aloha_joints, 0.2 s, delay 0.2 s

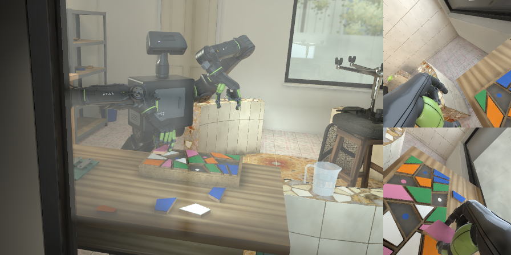R joints 113 71 -99 131 84 -64 34, 401 -212 108, -1 0 -100, 88 48 -1, 20, tips 15 22 124, 15 70 125, 7 45 63, -10 42 56, -22 42 51. L joints 141 18 -107 105 104 -100 117, 416 79 244, 1 1 -100, -74 -67 -1, 40, tips 15 -9 124, 15 -84 125, 6 -43 74, -10 -40 66, -21 -40 59. Torso joints 322. Base. Camera 1501 -879 559, -78 56 -28, 57 82 5
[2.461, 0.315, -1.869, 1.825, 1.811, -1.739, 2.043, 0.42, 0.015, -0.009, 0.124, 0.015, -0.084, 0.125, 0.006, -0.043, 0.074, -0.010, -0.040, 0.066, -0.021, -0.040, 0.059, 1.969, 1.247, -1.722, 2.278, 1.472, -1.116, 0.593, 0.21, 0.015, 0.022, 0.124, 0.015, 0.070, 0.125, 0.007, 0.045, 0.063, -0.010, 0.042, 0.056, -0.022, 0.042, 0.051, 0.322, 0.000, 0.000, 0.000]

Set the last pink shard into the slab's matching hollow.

[2.462, 0.313, -1.868, 1.821, 1.813, -1.740, 2.041, 0.42, 0.015, -0.008, 0.124, 0.015, -0.085, 0.125, 0.006, -0.043, 0.074, -0.010, -0.041, 0.065, -0.021, -0.039, 0.059, 1.884, 0.907, -1.687, 2.156, 1.584, -0.963, 0.370, 0.05, 0.016, 0.034, 0.122, 0.016, 0.058, 0.123, 0.007, 0.045, 0.063, -0.011, 0.042, 0.056, -0.022, 0.042, 0.051, 0.321, 0.000, 0.000, 0.000]
